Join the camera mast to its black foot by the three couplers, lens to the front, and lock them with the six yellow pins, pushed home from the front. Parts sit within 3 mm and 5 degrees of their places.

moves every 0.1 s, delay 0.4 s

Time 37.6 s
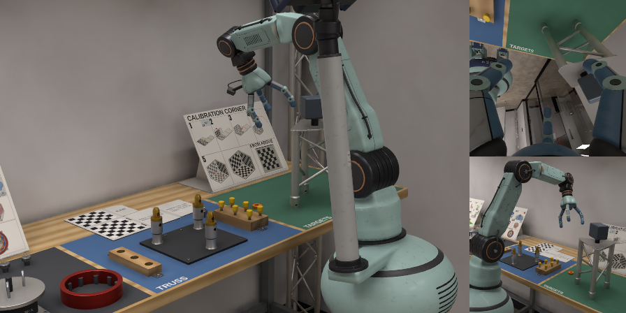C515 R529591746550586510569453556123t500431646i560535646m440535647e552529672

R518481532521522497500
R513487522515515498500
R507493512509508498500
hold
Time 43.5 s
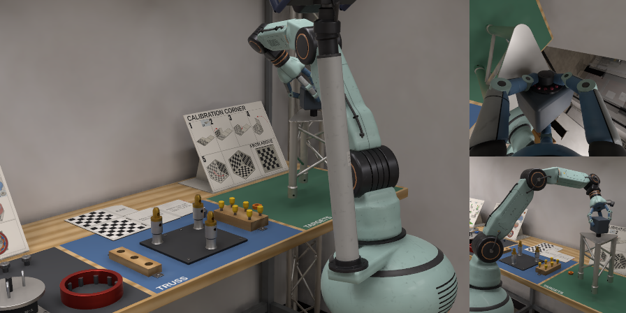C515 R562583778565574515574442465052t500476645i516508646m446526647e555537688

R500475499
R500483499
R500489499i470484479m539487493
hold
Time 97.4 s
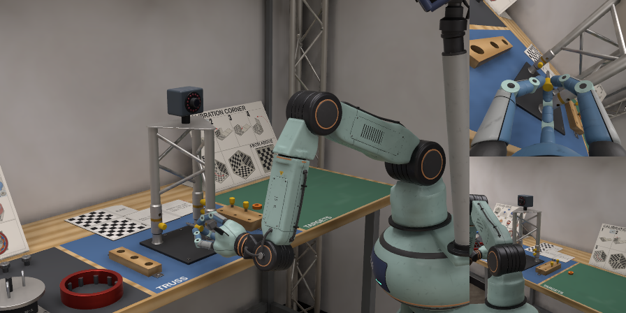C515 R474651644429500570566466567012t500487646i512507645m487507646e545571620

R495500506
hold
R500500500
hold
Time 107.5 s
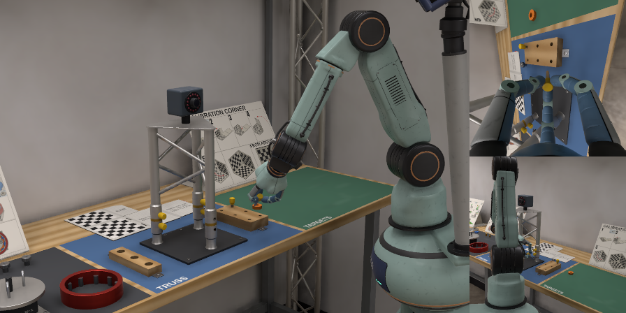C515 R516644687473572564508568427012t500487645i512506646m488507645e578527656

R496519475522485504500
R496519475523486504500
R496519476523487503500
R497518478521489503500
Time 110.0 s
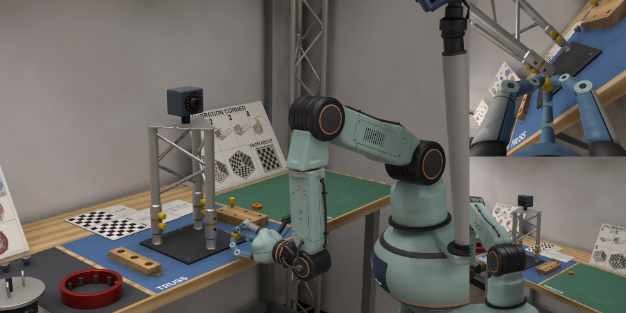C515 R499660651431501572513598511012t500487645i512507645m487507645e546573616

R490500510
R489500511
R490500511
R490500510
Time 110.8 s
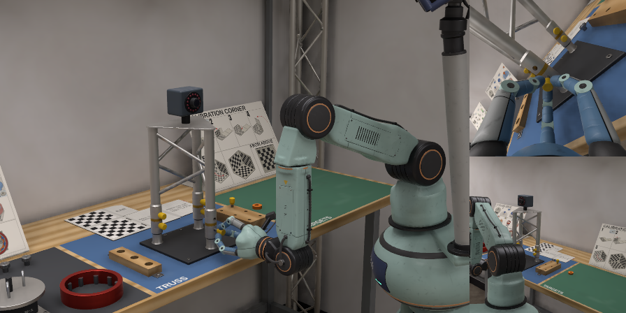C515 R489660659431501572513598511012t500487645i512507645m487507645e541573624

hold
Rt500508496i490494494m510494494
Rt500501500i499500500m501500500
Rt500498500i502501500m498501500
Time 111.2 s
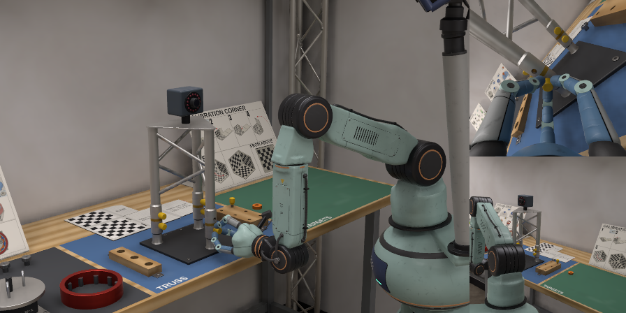C515 R487660660430501572513598511012t500487645i512507645m488507645e540573626

Rt500496500i503502500m497502500
Rt500494500i505503500m495503500
Rt500493501i506504501m494503501
Ri504503501m496502501
hold
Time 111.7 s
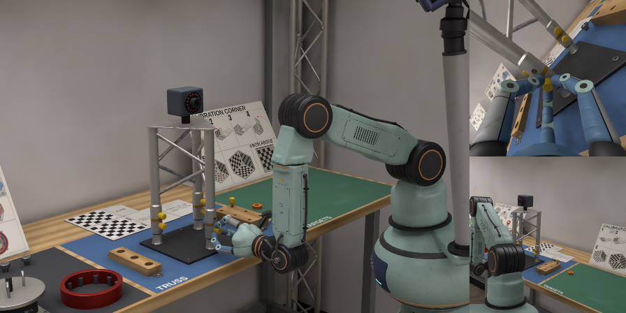C515 R487660660430501572513598511015t500485646i513507646m486508645e540573626

R503500497
R509500491
R516499487497501501500
R521497487493502501500
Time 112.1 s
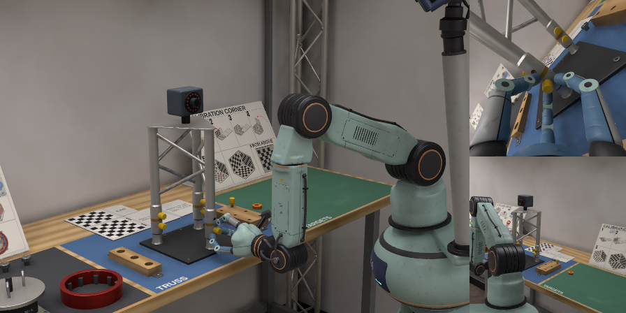C515 R487660661431501572513598511028t500478646i519511646m481511646e540573626

R522493496486505503500
R519489508478509505500
R516486517473512506500
R515486521471514507500
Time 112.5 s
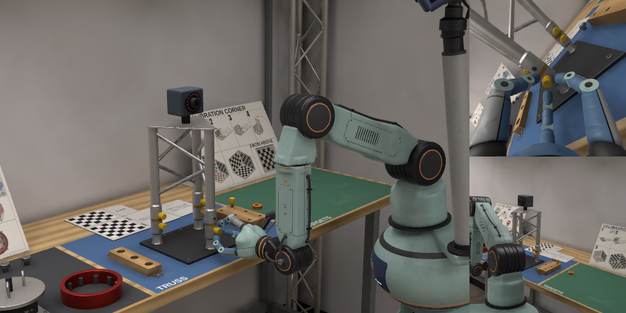C515 R491660658431502572513599510029t500477647i519511647m481511646e542573623

R515486521472515507500
R516486521474517507500
R515487521475519507500
R513488523475520507500
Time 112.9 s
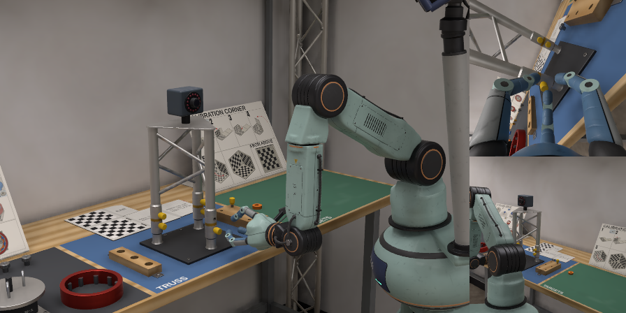C515 R499656660439520576505598479029t500477647i519511647m481511646e549558626

R509489526476520506500
R506491530477520506500
R502493534477519505500
R499496537477519504500
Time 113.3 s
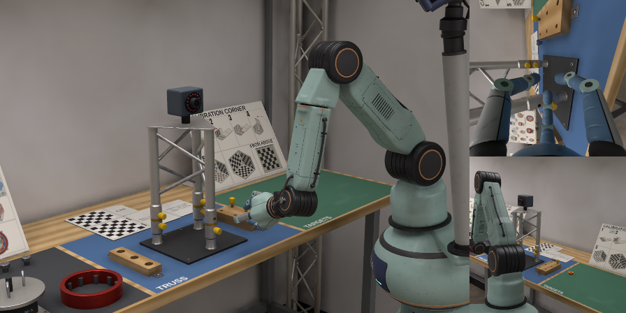C515 R506652668452542577488584447029t500477647i519511647m481511646e560541639

R495499540477519503500
R492501544477518502500
R488503548477518502500
R485504551477518501500
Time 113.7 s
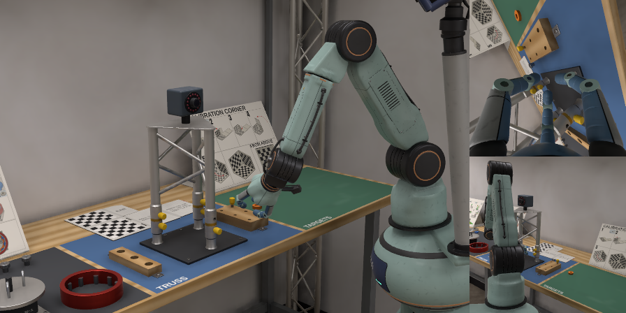C515 R510648682471568567458554427029t500477647i519511647m481511646e571531653

R483505553477518500500
R482506552478517499500
R482506551479517498500
R483506548480517497500
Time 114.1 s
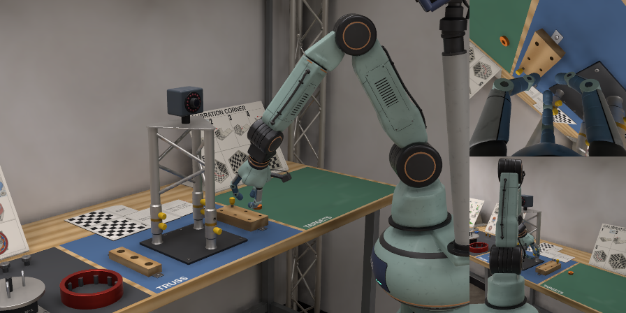C515 R507649700484587546436527428029t500477647i519511647m481511646e574529665

R487505539483514497500
R491504527489510498500
R495502514495506499500
R499501505498502499500
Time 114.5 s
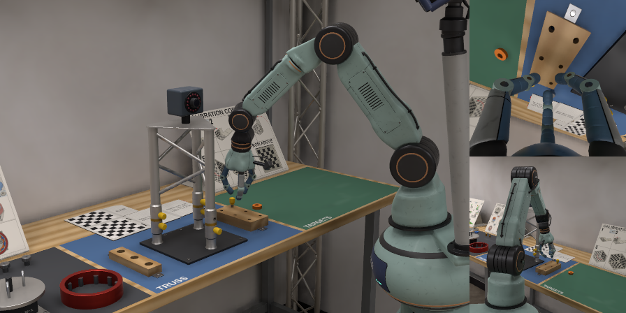C515 R499651723494598518418506443029t500477647i519511647m481511646e564537681

hold
hold
hold
hold
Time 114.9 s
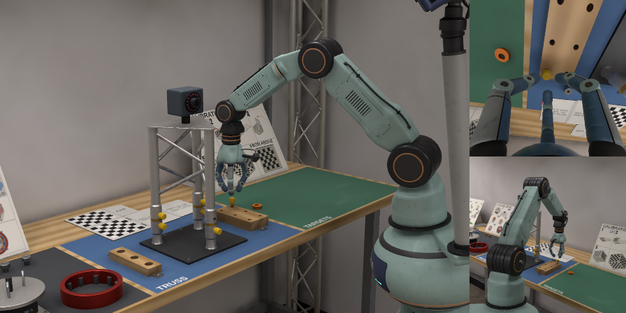C515 R495653735500600500410500456029t500477647i519511647m481511646e558546693

hold
R499500499
hold
R500500500
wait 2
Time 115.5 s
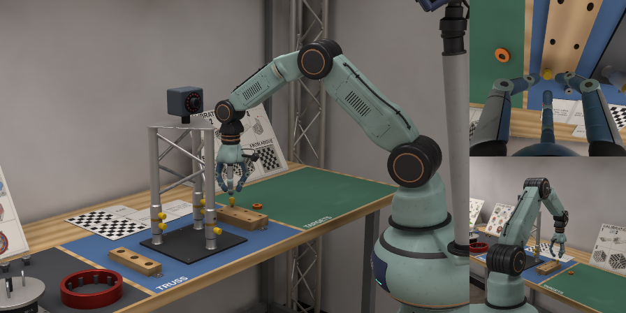C515 R495653735500600500410500456029t500477647i519511647m481511646e557547693

R501506500
R502512501
R501515501
R501515500t500505500i496497500m503498500
R501513500
R500508500t500505500i496497500m504498500
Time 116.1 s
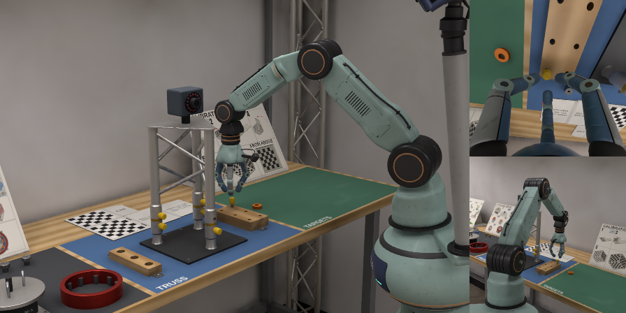C515 R495653735500600500410500456029t500477647i519511647m481511646e557547693

R500503500t500505500i496497500m504498500
R500501500m504498500
Rt500501500i499500500m501500500
Rt500506497i492496496m507496497
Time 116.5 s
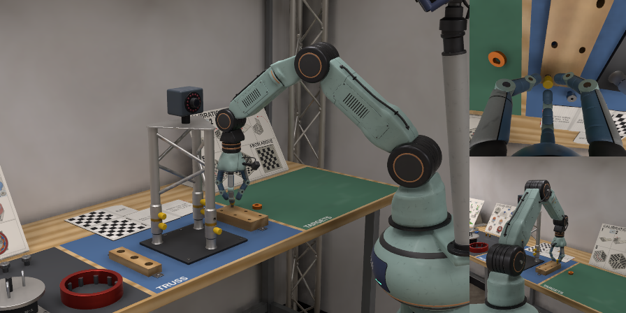C515 R495660736500600500410500456023t500481647i517510647m482510646e555550695

R500499500t500511494i485492491m513492492
R500495500t500513494i483491490m516491491
R500488500t500512494m516491491
R500478500t500513493i482490489m518490489
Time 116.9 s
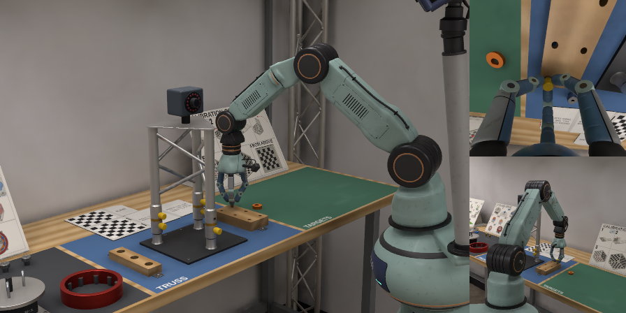C515 R495661736500600500410500456016t500485647i514507647m485508646e555550695

R501471498501500500500
R504471491503497501500i483490490m517490490
R507476483507493502500
R512483471512489503500
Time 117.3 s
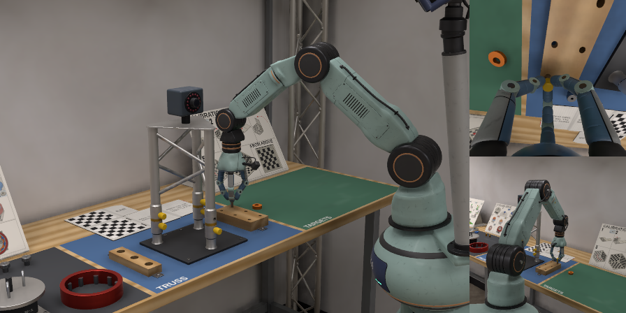C515 R495659736500600500410500456012t500487646i512507646m487508646e556549694

R517490461516486503500
R520494454520483503500
R521497451522481502500
R520498451523482500500t500512494i484491490m516491490
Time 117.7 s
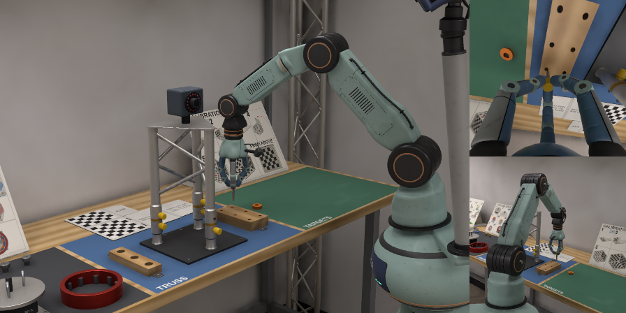C515 R497647732498600506412501452012t500487645i512506646m487508645e562541688

R520499452523482499500
R518499453523482498500
R515500456523482498500
R512502459523481497500
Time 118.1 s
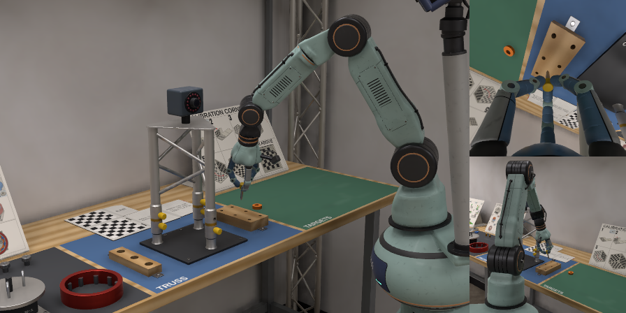C515 R505644714489594532427514434012t500487645i512506646m487508645e575529671

R509504463523481496500
R506505466523481496500
R504506468523480495500
R502508472523480494500
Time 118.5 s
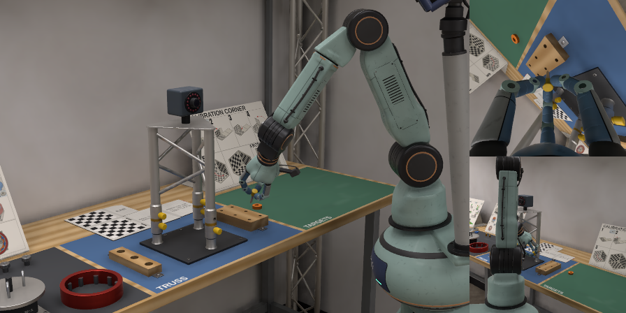C515 R513643693478578558447541425012t500487646i512506646m487508645e581525660

R500510475524480494500
R497510477525481494500
R496511477526482493500
R497511478527484493500
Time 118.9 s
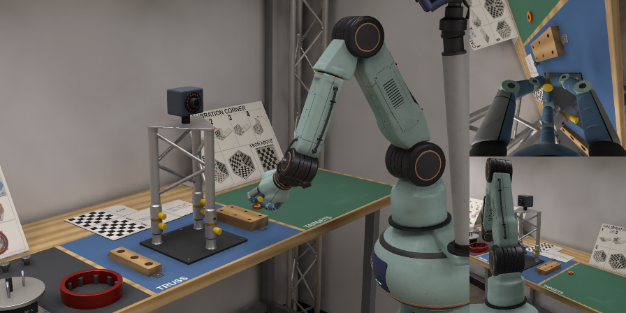C515 R516644678462557573473569433012t500487646i512506646m487508645e573530649

R497511479528485494500
R497510479528487494500
R497510481526490495500
R498508486520492497500
